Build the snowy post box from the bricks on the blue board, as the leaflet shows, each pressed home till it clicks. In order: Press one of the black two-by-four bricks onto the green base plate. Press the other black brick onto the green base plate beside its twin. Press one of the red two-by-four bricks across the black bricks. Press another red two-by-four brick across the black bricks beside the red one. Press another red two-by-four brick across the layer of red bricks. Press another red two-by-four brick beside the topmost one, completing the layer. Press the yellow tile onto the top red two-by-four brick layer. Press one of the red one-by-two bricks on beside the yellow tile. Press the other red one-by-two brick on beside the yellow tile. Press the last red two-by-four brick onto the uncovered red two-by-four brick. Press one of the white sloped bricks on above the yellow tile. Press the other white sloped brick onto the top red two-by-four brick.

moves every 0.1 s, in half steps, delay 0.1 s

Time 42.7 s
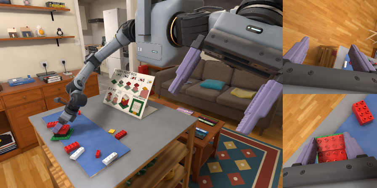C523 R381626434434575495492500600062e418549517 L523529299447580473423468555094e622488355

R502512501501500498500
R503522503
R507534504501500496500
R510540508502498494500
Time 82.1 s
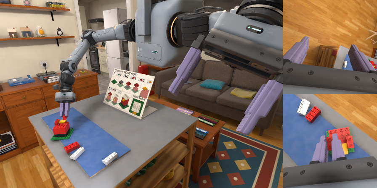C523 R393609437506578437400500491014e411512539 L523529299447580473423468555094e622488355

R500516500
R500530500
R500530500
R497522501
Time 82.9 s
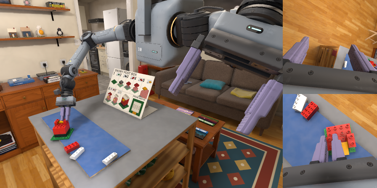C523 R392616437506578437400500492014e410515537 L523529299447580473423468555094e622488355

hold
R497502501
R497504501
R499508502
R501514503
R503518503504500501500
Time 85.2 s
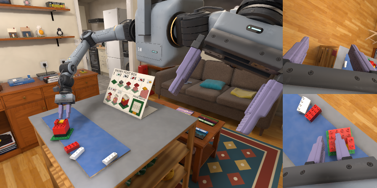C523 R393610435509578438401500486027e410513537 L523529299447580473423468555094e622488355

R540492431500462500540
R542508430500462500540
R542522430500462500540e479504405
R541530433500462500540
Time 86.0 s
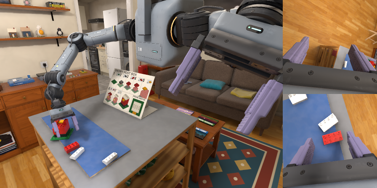C523 R411618407542577452425500434078e404516501 L523529299447580473423468555094e622488355

R508524490500488500500
hold
hold
hold
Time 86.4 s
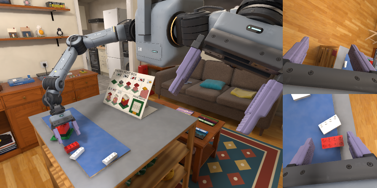C523 R412622405546577456430500428078e405519492 L523529299447580473423468555094e622488355

R502530492
R506558487
R509554492
R503532499502500501471
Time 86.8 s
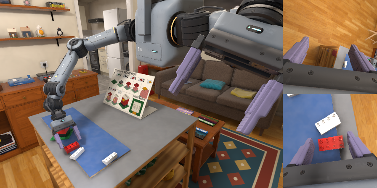C523 R413630403546577456430500428078e407524489 L523529299447580473423468555094e622488355

R497516501
hold
hold
R500500500
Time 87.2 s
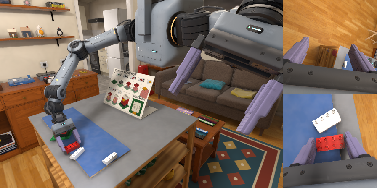C523 R413633403545578456430500428063e408527487 L523529299447580473423468555094e622488355

hold
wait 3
R500472500500508500500
R497442501500516500500
R485416506499526502500
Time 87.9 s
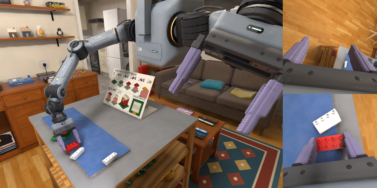C523 R413631403544577455429500430062e407525489 L523529299447580473423468555094e622488355

R481402513500532500500
R470402526501536498500
R458410537498536499500
R446430556498536499500
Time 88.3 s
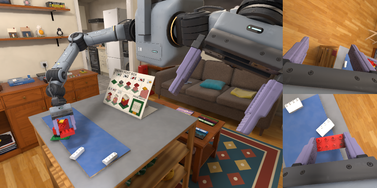C523 R409610407532578446414500449062e403514506 L523529299447580473423468555094e622488355

R436456567500536500500
R429492574500536500500
R431524570500534500500
R450544551500528500500
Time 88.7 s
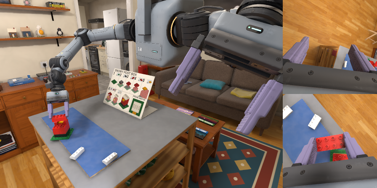C523 R395600421515578439403500475062e406510526 L523529299447580473423468555094e622488355

R470548528500522500500
R486532512500514500500
hold
hold
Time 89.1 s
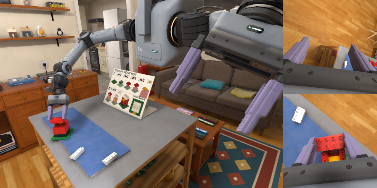C523 R387609428505577437400500492062e408514531 L523529299447580473423468555094e622488355

hold
R502516501
R500530500500498500500e496506486
R500530500
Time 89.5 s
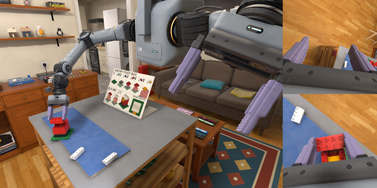C523 R387610428505578437400500492062e408515531 L523529299447580473423468555094e622488355

R499520502
R501516504
R501510503
R500504500
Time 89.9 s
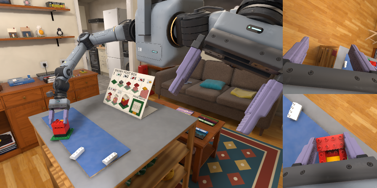C523 R387616429505578437400500491062e408517529 L523529299447580473423468555094e622488355

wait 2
R503512503503500499500
R504524506
R508536509504500499500
R511544512507500498500
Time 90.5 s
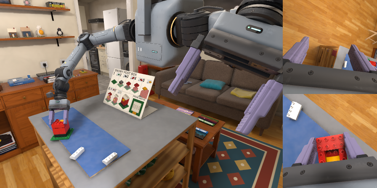C523 R387616429506577437400500491062e408517529 L522529299447580473423468555094e622488355

R513542513
R513540513509502499500
hold
hold
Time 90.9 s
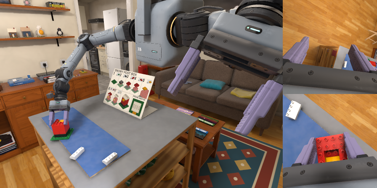C523 R387617429506577437400500491063e408518528 L522529299447580473423468555094e622488355

R506520506504500499500
R502504501500500500513
R500500500
hold
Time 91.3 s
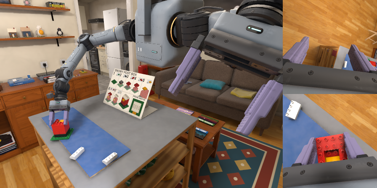C523 R387617429506577437400500491063e408518529 L523529299447580473423468555094e622488355

hold
hold
hold
R500494500
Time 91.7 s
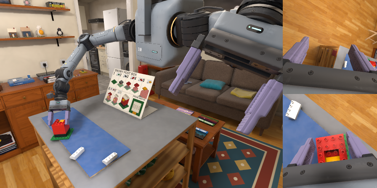C523 R387617429506577437400500491076e408518528 L523529299447580473423468555094e622488355

R501470498500498500500
R506444496502494501500
R526426485504486501500
R549420474506478500503
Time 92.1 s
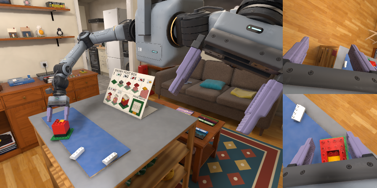C523 R388609428507578438401500488076e408514530 L523529299447580473423468555094e622488355

R567432463506476500500
R583450453506476500500
R593470448506476502500e483474448
R594482445506476502500e485480438
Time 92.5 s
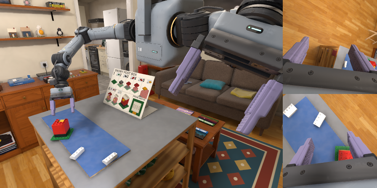C523 R404595419518581444405500470079e406507527 L523529299447580473423468555094e622488355

R596494445506476502500
R598504446506476502500
R595512447506476502500
R593520446506476502500
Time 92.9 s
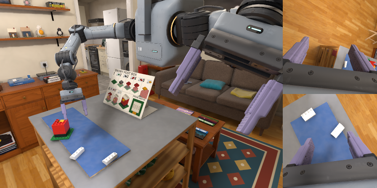C523 R426595407526584451412500453079e403505511 L523529299447580473423468555094e622487355

R591530448505478504500
R591538448505478504500
R585548452505476504500
R579558457505476504500
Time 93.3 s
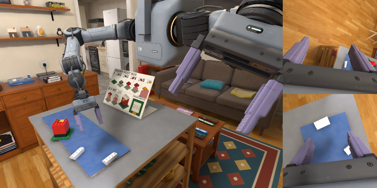C523 R446602396531586460421500438079e404509491 L523529299447580473423468555094e622487355

R569572462505478504500e531534407
R557582468503478505500e535540419
R535576482503480505500
R517564493503484503500
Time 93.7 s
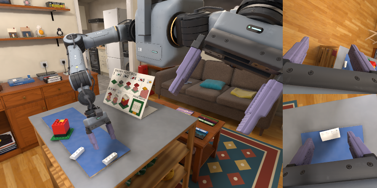C523 R460618388535588469434500425079e410517471 L523528299447580473423468555094e622488355

R504538499
hold
hold
hold
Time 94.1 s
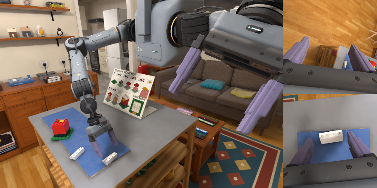C523 R462625388535589472438500422079e414522465 L523529299447580473423468555094e622488355

R507522492
R511540487
R511538491
R503526499500500500470
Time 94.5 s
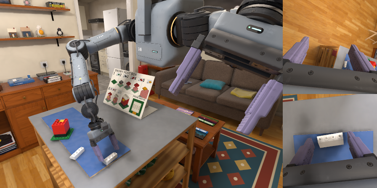C523 R463631386536589472438500422079e416525463 L523529299447580473423468555094e622488355

R499516502
hold
R498502499
hold
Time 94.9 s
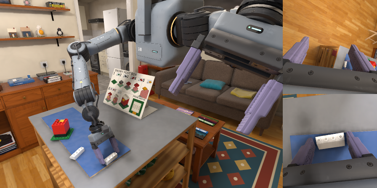C523 R463634386536589472438500422068e417527463 L523529299447580473423468555094e622488355

R500500500
hold
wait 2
R497472501500506500500
R492442504500510500500
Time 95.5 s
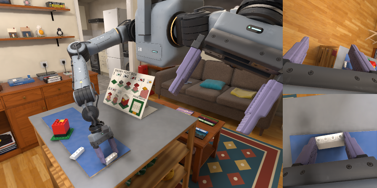C523 R463633386535589472437500422063e417527463 L523529299447580473423468555094e622488355

R479420512500516500500
R465412522500520500500
R446416535500522500500
R433426543500522500500
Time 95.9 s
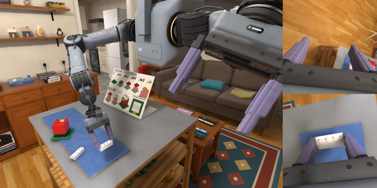C523 R457615389531589467427500432063e411518471 L523529299447580473423468555094e622488355

R426442552500522500500
R419454553500522500500
R416466559501522498500
R412474562501522498500
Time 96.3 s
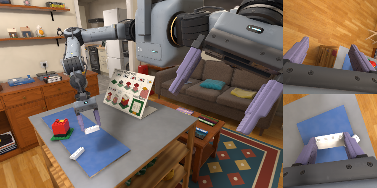C523 R440602401524589462416499445063e404509490 L523529299447580473423468555094e622488355

R410482561500524500500e496478583
R410488561500524500500e500480576
R408494562500522500500
R408498562500522500500
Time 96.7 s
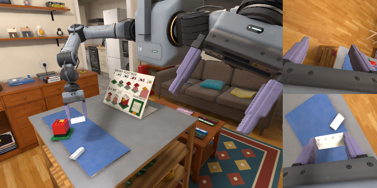C523 R420599415518589458408500461063e403504509 L523529299447580473423468555094e622487355

R408504562502524501500
R410510563502524501500
R410520561500522500500
R416528559500522500500
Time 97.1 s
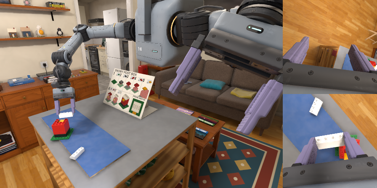C523 R399600429510589456402500478063e405504524 L523529299447580473423468555094e622487355

R434536546500518500500
R456538530499514502500
R479524514499508502500
hold
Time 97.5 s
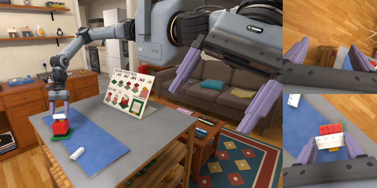C523 R387608437504589455400500491063e407507529 L523529299447580473423468555094e622487355

R500500500
hold
hold
hold
R500512500
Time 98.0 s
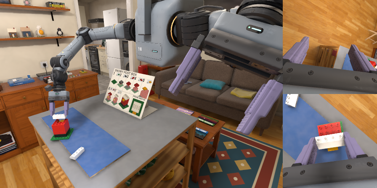C523 R386608438504589454400500491063e407508530 L523529299447580473423468555094e622487355

R500524500
R502522501
R500512500
hold
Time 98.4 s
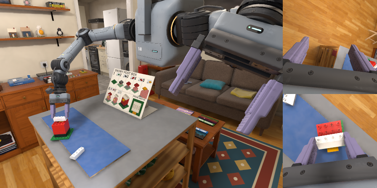C523 R386612438504589454400500491063e407509529 L523529299447580473423468555094e622487355

R500502500503500499500
Re496494492
R502502501500500500500
hold
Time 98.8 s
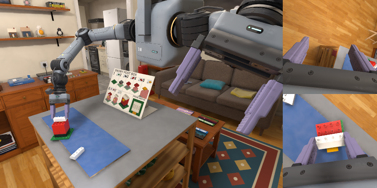C523 R386612438504589455400500491063e406509528 L523529299447580473423468555094e622488355

hold
R501510503
R503520503503500499500
R506526506
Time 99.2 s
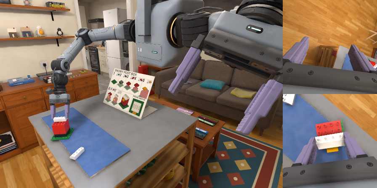C523 R386612438504589455400500491063e406509528 L523529299447580473423468555094e622488355

R508530509504500499500
R508532509
hold
hold
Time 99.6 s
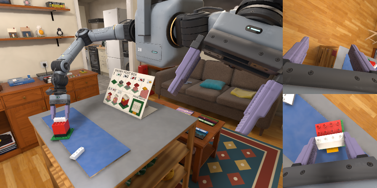C523 R386613438504589454400500491063e406510528 L522529299447580473423468555094e622488355

hold
R504514506504500499500
R502504501502500501513
R500500500
hold
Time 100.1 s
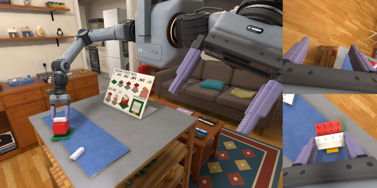C523 R386613438504589454400500491063e406510528 L523529299447580473423468555094e622488355

hold
R501496498
R498480499500504500500
R498462499502508501500
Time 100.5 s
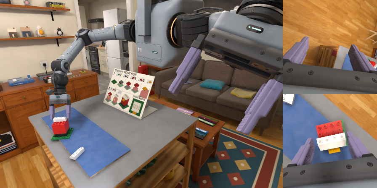C523 R386611438504589455400500492076e407509529 L523529299447580473423468555094e622488355

R501454498506518502500
R502452494506530500503
R506456489507536498500
R513460481509536499500e492478479
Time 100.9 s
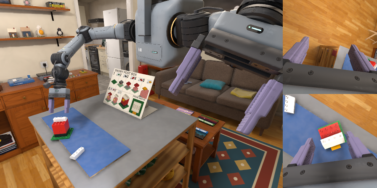C523 R387602437496591458400500509076e407506531 L523529299447580473423468555094e622488355

R519468473509536499500e488480465
R523478470509536499500e488488454
R527488469509534497500e484494446
R528492465508536496500e488496439
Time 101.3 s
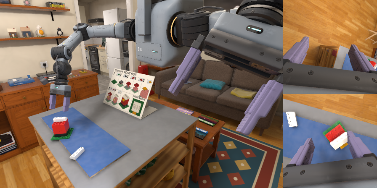C523 R391596431487593467407500536079e405502524 L523529299447580473423468555094e622488355

R530500466508536496500e491496432
R531504464508536496500e490504429
R529508463506536494500e497508427
R530512466506536494500
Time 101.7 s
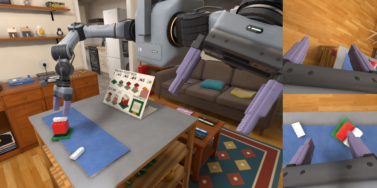C523 R398596423482595476420500560079e403502510 L523529299447580473423468555094e622488355

R530516468506536496500
R530516466506536496500
R530518468506534494500
R530520468504534493500
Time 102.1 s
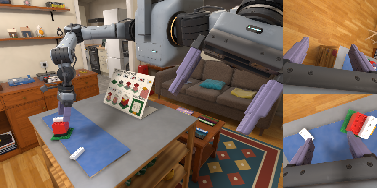C523 R405599416481597486440500580079e403504494 L523529299447580473423468555094e622488355

R530522468504536493500
R530524468505536491500
R527526469502536492500e517512442
R526528471502536492500e519502443
